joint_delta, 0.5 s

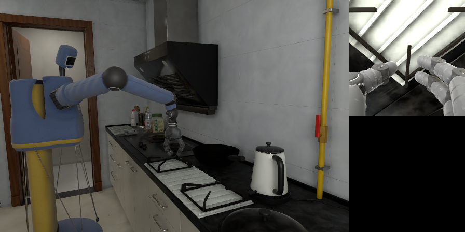R joints 114 60 -127 102 -67 9 -8, 741 -485 70, 6 7 -100, -74 67 0, 32, tips 0 -28 177, 15 26 178, -15 26 178. Torso joints 662. Base. Camera 244 -1936 496, 32 94 -12, 94 -33 -2

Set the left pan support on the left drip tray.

R478506519499501488497501t500499500i500500500m500500500
